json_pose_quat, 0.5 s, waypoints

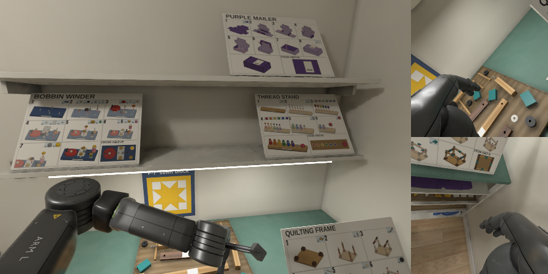R 275 -374 206, -25 4 -97, 95 -16 -25, 96, tips 15 -12 123, 21 106 124, 4 106 125, -13 107 122, -28 104 102. L 473 158 206, 14 3 -99, -97 -18 -15, 96, tips 15 12 123, 24 -105 124, 6 -106 125, -10 -40 66, -22 -39 60. Base. Head 24 13. Camera 75 39 670, 89 39 -22, 40 -91 0
{"right": {"position": [0.275, -0.374, 0.206], "rotation": [0.098, -0.758, -0.640, 0.083], "gripper": 0.096, "thumb": [0.015, -0.012, 0.123], "index": [0.021, 0.106, 0.124], "middle": [0.004, 0.106, 0.125], "ring": [-0.013, 0.107, 0.122], "little": [-0.028, 0.104, 0.102]}, "left": {"position": [0.473, 0.158, 0.206], "rotation": [0.056, -0.766, 0.639, -0.047], "gripper": 0.096, "thumb": [0.015, 0.012, 0.123], "index": [0.024, -0.105, 0.124], "middle": [0.006, -0.106, 0.125], "ring": [-0.010, -0.040, 0.066], "little": [-0.022, -0.039, 0.060]}, "base": [0.000, 0.000, 0.000], "head": [0.416, 0.219]}

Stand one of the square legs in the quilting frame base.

{"right": {"position": [0.278, -0.378, 0.203], "rotation": [0.100, -0.758, -0.640, 0.083]}, "left": {"position": [0.476, 0.153, 0.205], "rotation": [0.056, -0.765, 0.640, -0.045], "index": [0.024, -0.106, 0.124], "middle": [0.005, -0.106, 0.125], "little": [-0.021, -0.039, 0.060]}, "base": [0.008, -0.009, -0.010]}
